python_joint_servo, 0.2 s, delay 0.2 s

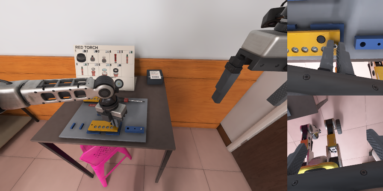R joints 129 57 -92 123 -55 103 -110, 300 -206 314, 0 0 -100, 0 -100 0, 110. L joints 80 44 -92 114 80 -85 57, 386 149 54, 0 0 -100, -24 -97 0, 8. Torso joints 380. Base. Camera 124 5 461, 75 5 -66, 6 -100 0
right.servo_j([2.249, 0.994, -1.609, 2.149, -0.961, 1.801, -1.920])
right.gripper.move(0.110)
left.servo_j([1.400, 0.764, -1.614, 1.992, 1.392, -1.475, 0.997])
left.gripper.move(0.008)
torso.move(0.380)
base.move(0.000, 0.000, 0.000)

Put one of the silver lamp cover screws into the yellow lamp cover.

right.servo_j([2.247, 0.994, -1.610, 2.150, -0.962, 1.799, -1.920])
left.servo_j([1.434, 0.765, -1.661, 1.993, 1.405, -1.444, 0.036])
left.gripper.move(0.000)
